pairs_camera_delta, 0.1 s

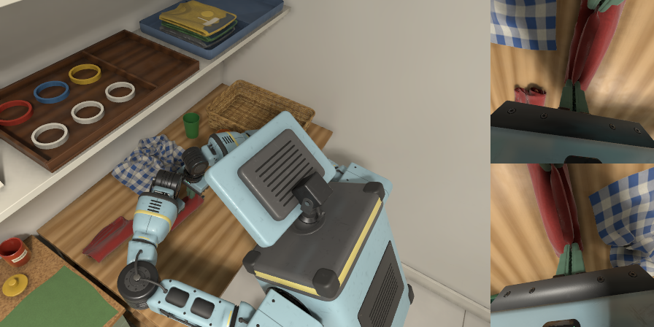R -203 115 1245, -19 60 78, -80 -55 23, 2. L -275 181 1171, -20 59 78, 80 56 -22, 2. Base. Camera 1867, 7 -67 -74

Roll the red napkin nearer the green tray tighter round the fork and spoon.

R: position x=-6 y=+3 z=+9 rotation rx=-0.9 ry=+1.0 rz=-0.9 grip=-2 | L: position x=-6 y=+2 z=+7 rotation rx=-1.0 ry=+1.1 rz=-1.0 grip=-2 | base forward=+0 left=+0 turn_left=+0.0
